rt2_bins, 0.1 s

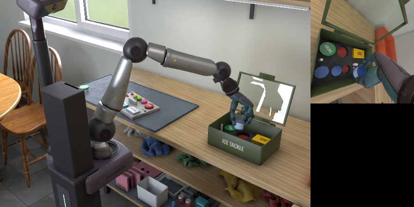R 469 -403 135, -32 -14 -94, 78 -60 -18, 30, tips 15 23 124, 24 68 126, 6 68 125, -10 42 56, -22 41 51. Base. Camera -730 -1012 879, 67 60 -44, 66 -75 -2

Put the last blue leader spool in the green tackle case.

0 128 128 128 128 128 128 213 128 128 128 128 128 128 128 128 128 128 128 128 128 128 128 128 128 128
